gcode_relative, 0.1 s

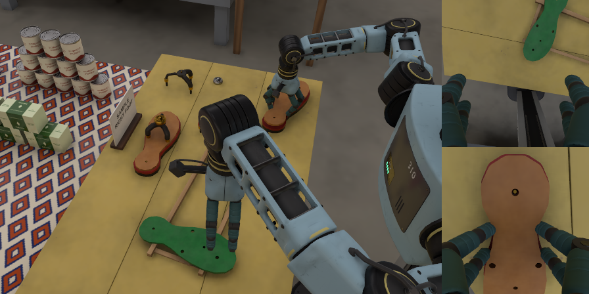R 312 -493 37, 0 -2 -100, 91 -41 1, 43, tips 18 -29 130, 19 30 131, -19 39 131, -19 -40 131. L 467 127 321, 0 0 -100, 0 -100 0, 112, tips 19 66 131, 19 -66 131, -19 -66 131, -19 66 131. Base. Camera 457 561 957, 3 -68 -73, -100 -7 2

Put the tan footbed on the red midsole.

T1 G91 G1 X-0.6 Y0.1 Z-1.4 A0.0 B0.0 C0.0 S28.1
